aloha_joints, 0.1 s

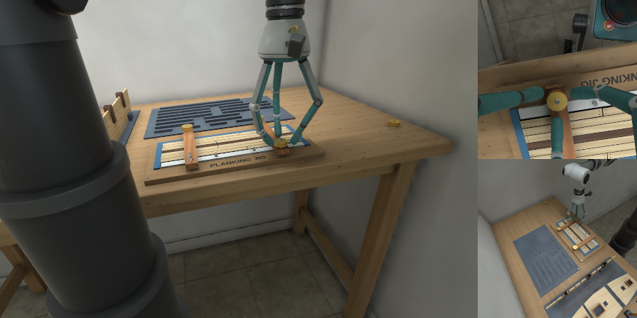R joints -20 42 -4 130 -143 99 143, 243 -250 869, 0 0 -100, 42 91 0, 37, tips 0 -25 200, 21 12 199, -22 12 200. Torso joints 527. Base. Camera -201 -196 1070, 87 6 -49, 4 -100 -6
[-0.348, 0.725, -0.077, 2.263, -2.502, 1.720, 2.496, 0.21, 0.000, -0.025, 0.200, 0.021, 0.012, 0.199, -0.022, 0.012, 0.200, 0.527, 0.000, 0.000, 0.000]

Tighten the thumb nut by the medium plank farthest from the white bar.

[-0.209, 0.761, -0.165, 2.227, -2.448, 1.751, 2.310, 0.21, 0.000, -0.025, 0.200, 0.021, 0.012, 0.199, -0.022, 0.012, 0.200, 0.527, 0.000, 0.000, 0.000]
